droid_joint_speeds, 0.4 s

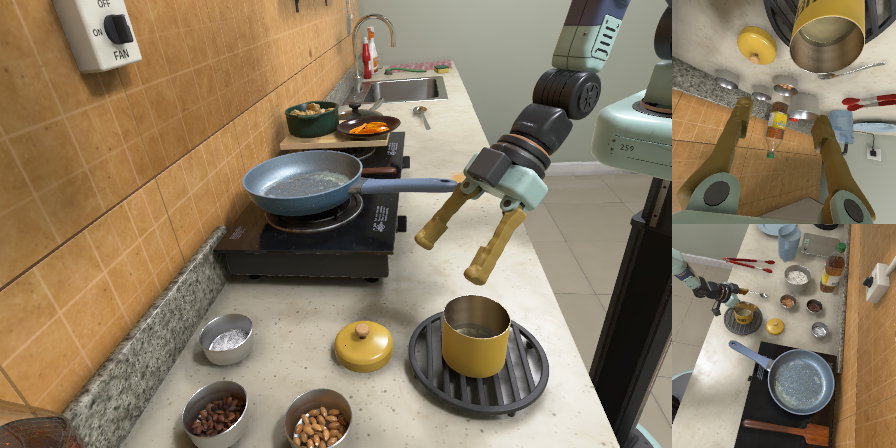R joints 8 41 121 -1 -27 1, 474 -59 1026, 71 -10 -70, 14 99 0, 75. Torso joints 859. Camera 796 212 1310, -46 -74 -49, -82 57 -10

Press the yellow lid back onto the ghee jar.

[0.24, 0.64, -0.91, -0.02, 0.44, 0.01, 0.45, 0.000]
